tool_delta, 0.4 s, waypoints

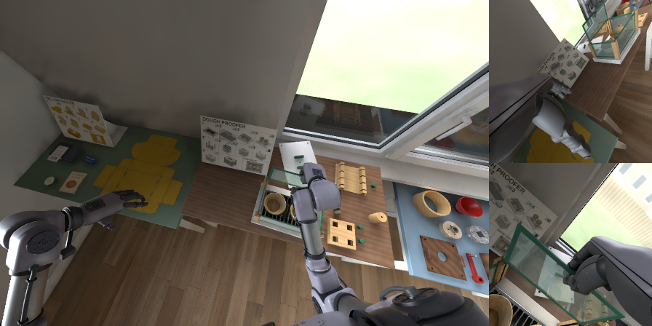R 246 643 260, 4 99 14, 16 -14 98, 0, tips 15 41 123, 21 53 126, 5 52 124, -12 43 56, -28 40 50. L -406 588 99, 0 100 0, -68 0 -73, 96, tips 15 12 123, 26 -105 124, 5 -106 125, -16 -106 122, -40 -102 103. Base. Head -17 63. Camera 1802, 0 89 45, 100 0 0

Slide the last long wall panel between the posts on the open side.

R500499508t506538477i498473485m500480487r500500500l500499501 L500500500t500500500i500500500m500500500 B500500500 E501500
